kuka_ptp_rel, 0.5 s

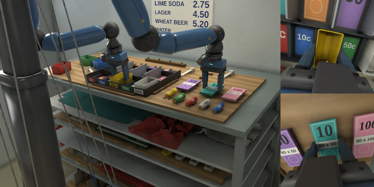R joints 24 17 74 0 -91 -24, 497 -401 38, -1 0 -100, 0 -100 0, 57. L joints -43 -5 104 -7 -91 43, 356 -7 61, 18 0 -98, 0 -100 0, 62. Torso joints 828. Base. Camera -600 -883 514, 72 58 -39, 61 -79 -5

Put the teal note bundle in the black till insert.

R: PTP_REL {A1 -1.25, A2 -1.24, A3 8.92, A4 0.02, A5 -7.36, A6 1.22}
R: GRIP(47.3)
L: PTP_REL {A1 1.84, A2 -0.83, A3 7.25, A4 0.28, A5 -6.36, A6 -2.31}
